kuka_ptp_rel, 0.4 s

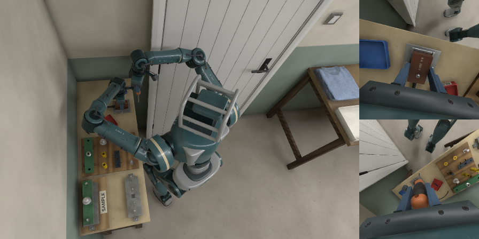R joints 121 -5 -83 69 -61 104 -143, 381 100 303, -1 1 -100, -68 74 1, 33. L joints 108 32 -119 94 105 -71 120, 489 159 37, 0 0 -100, -90 43 0, 45. Torso joints 342. Base. Camera -208 466 1307, 29 -38 -88, -59 -79 15

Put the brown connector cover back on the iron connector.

R: GRIP(0.0)
L: PTP_REL {A1 -0.03, A2 0.07, A3 0.02, A4 0.02, A5 0.01, A6 0.08, A7 -0.05}
L: GRIP(66.3)
